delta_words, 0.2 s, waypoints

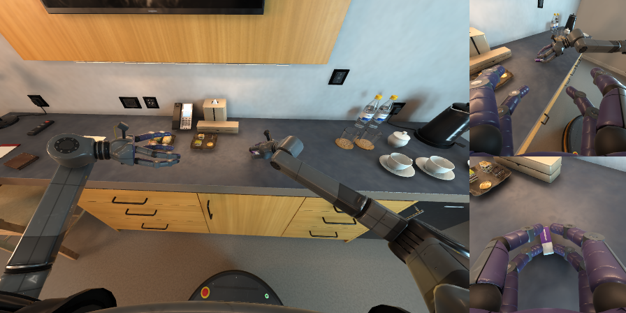R 120 600 638, -39 65 65, 86 0 52, 11, tips 22 -16 174, 22 13 174, -22 19 175, -22 -19 175. L -239 399 427, 85 34 39, 46 -15 -87, 151, tips 22 87 176, 22 -88 176, -22 -48 181, -22 48 181. Camera 633, 0 72 70, 100 0 0

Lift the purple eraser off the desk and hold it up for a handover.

R up 1 close 1t500500500i500500500m500495499r500505499 L right 4 down 1 away 4t500500500m500504499r500496499
